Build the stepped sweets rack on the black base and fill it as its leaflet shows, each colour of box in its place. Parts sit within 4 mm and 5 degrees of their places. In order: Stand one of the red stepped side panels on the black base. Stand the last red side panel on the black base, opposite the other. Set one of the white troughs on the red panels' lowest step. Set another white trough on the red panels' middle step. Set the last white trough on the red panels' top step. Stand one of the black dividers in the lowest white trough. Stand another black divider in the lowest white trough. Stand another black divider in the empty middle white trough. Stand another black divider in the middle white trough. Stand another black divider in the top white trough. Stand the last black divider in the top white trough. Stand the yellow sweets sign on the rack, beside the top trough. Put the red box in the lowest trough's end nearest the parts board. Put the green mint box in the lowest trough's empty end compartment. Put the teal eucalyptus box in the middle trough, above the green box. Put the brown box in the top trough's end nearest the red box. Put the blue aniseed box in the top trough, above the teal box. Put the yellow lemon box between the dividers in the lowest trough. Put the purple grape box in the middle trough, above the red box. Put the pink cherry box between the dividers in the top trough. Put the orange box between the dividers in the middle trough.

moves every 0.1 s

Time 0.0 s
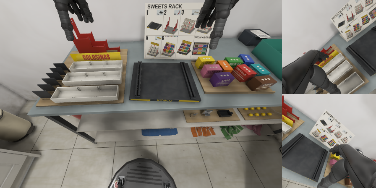C553 R543531322500600500508500600096t515488623i521606624m504606625r487607622l472604602e609510267 L459528329500600500492500400096t515512623i521394624m504394625r487393622l472396602e392516277

R500499499 L500499499
R500496498 L500496498
R500490497e499499503 L500490497e503500505
R500483496501500500500e498494503 L500482496501500500500e504497507
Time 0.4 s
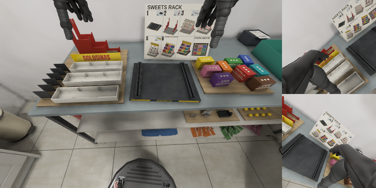C553 R543530322500600500508500600096t515488623i521606624m504606625r487607622l472604602e609511268 L459527329500600500492500400096t515512623i521394624m504394625r487393622l472396602e392517278

R500476497e497488502 L501476497e505492506
R500472497e496484500 L500472497501500500500e507487505
R501472498e495482500 L500472498e507486504
R500474499e496481498 L500474499e506484502
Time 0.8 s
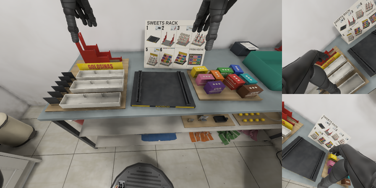C550 R543531328500600501508499600096t515488623i521606624m504606625r487607622l472604602e608516275 L459528335500600501492501400096t515512623i521394624m504394625r487393622l472396602e395524287

R500478500e497482498 L501478500e505484500
R500480500e498482497 L501480499e504484500
R501478499e498481497 L500478499e504483500
R501476499e498479496 L500476499e504482499
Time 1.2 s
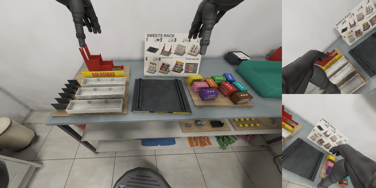C547 R544532334500600500508500600096t515488623i521606624m504606625r487607622l472604602e607519279 L459530340500600501492501400096t515512623i521394624m504394625r487393622l472396602e397528292

R500478499e498481497 L500478499e504483500
R500478500e497481498 L501478500e505483500
R500480500e498482498 L501479500e504484500
R500479500e498481498 L500479500e505484501
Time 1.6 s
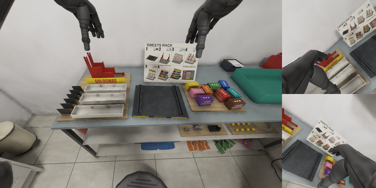C545 R544534339500600500508500600096t515488623i521606624m504606625r487607622l472604602e606521282 L460531345500600501492501400096t515512623i521394624m504394625r487393622l472396602e399531296

R500478500e498480498 L500478500e505484501
R500477500e498480499 L500478500500500500500e506485502
R501480500e499482499 L501480500499500500500e506486503
R501484500e500484499 L501484500e505489503
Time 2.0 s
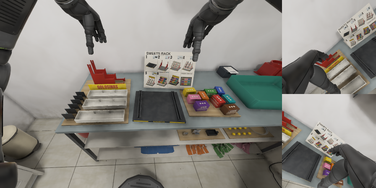C544 R544536343500600500508500600096t515488623i521606624m504606625r487607622l472604602e606524286 L460534349500600500492500400096t515512623i521394624m504394625r487393622l472396602e401535301

R501491500e500491501 L500491500e505497504
R500497499499500500500 Le504502504
R500499499
hold
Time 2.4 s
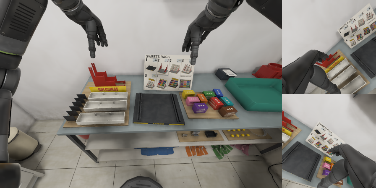C543 R544539344500600499508501600096t515488623i521606624m504606625r487607622l472604602e606525287 L460536351500600500492500400096t515512623i521394624m504394625r487393622l472396602e403538303

hold
hold
hold
B507500495
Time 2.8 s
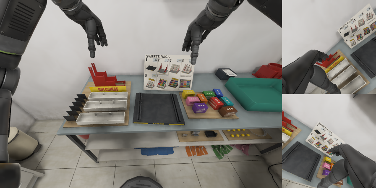C543 R544538344500600500508500600096t515488623i521606624m504606625r487607622l472604602e606525287 L460536350500600500492500400096t515512623i521394624m504394625r487393622l472396602e403538303

B519500486
R501500502 B533500476
B543500469
B548500466
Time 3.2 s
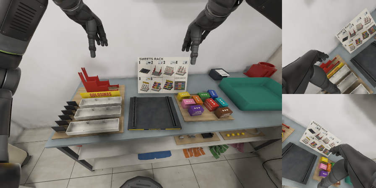C543 R544538345500600500508500600096t515488623i521606624m504606625r487607622l472604602e605525287 L460536351500600500492500400096t515512623i521394624m504394625r487393622l472396602e402538300

B548500465
B543500469
B533500476
B518500486
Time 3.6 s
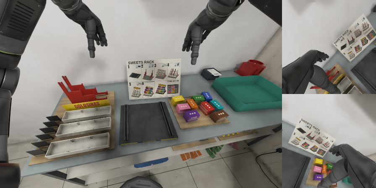C544 R544539343500600499508501600096t515488623i521606624m504606625r487607622l472604602e605525284 L460536349500600499492499400096t515512623i521394624m504394625r487393622l472396602e402538299

hold
hold
hold
hold
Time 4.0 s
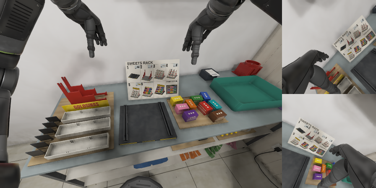C543 R544538344500600500508500600096t515488623i521606624m504606625r487607622l472604602e606525288 L460535350500600501492501400096t515512623i521394624m504394625r487393622l472396602e402538304

hold
hold
hold
hold
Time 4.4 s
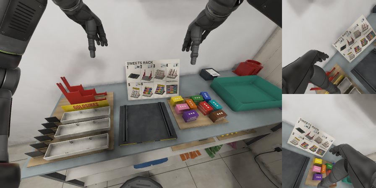C543 R544539344500600499508501600096t515488623i521606624m504606625r487607622l472604602e606525286 L460536350500600500492500400096t515512623i521394624m504394625r487393622l472396602e403538302

hold
hold
hold
hold
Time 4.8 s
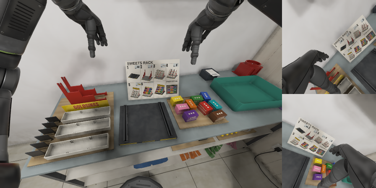C543 R544538344500600500508500600096t515488623i521606624m504606625r487607622l472604602e606525287 L460536351500600500492500400096t515512623i521394624m504394625r487393622l472396602e403538303

R499500499500500501500
R496501497499500504500
R493503496498499507500
R490504495497499511500e505505498
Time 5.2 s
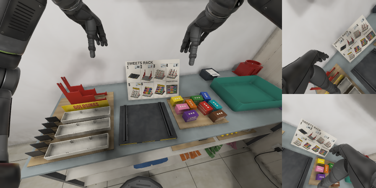C543 R542539343494600498507503600096t515488623i521606624m504606625r487607622l472604602e606526287 L460536350500600500492500400096t515512623i521394624m504394625r487393622l472396602e403538303

R487505494496500514500e507506497
R483505491495500517500e507506497
R480504489493500521500e508509497
R478503487491501524500e510511496
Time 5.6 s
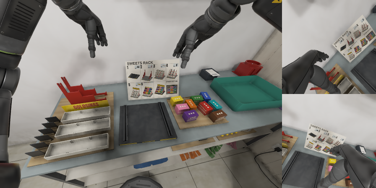C543 R534541340470595489505513599096t515488623i521606624m504606625r487607622l472604602e609528286 L460536350500600500492500400096t515512623i521394624m504394625r487393622l472396602e403538303

R476500485489502528500e511512495
R474495483487503531500e512513494
R474490481483504534500e513515493
R476484480480505536500e513517493
